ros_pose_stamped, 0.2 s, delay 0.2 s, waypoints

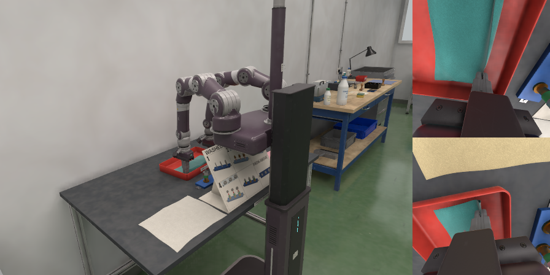R 455 -121 31, 0 -1 -100, -100 -9 0, 2. L 431 112 32, -1 0 -100, -100 -9 1, 2. Base. Camera -696 1060 761, 67 -66 -34, -72 -70 -4
right_pose: {position: {x: 0.4552, y: -0.1209, z: 0.0312}, orientation: {x: 0.738, y: -0.674, z: 0.003, w: 0.005}}
right_gripper: {position: 0.0022}
left_pose: {position: {x: 0.4305, y: 0.1122, z: 0.0321}, orientation: {x: 0.738, y: -0.674, z: -0.002, w: 0.003}}
left_gripper: {position: 0.0022}
base: {forward: 0.0000, left: 0.0000, turn_left: 0.000}

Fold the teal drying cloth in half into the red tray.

right_pose: {position: {x: 0.4524, y: -0.1213, z: 0.0252}, orientation: {x: 0.739, y: -0.674, z: 0.000, w: 0.003}}
right_gripper: {position: 0.0027}
left_pose: {position: {x: 0.4277, y: 0.1118, z: 0.0263}, orientation: {x: 0.739, y: -0.673, z: -0.004, w: -0.003}}
left_gripper: {position: 0.0032}
base: {forward: 0.0001, left: -0.0004, turn_left: 0.000}
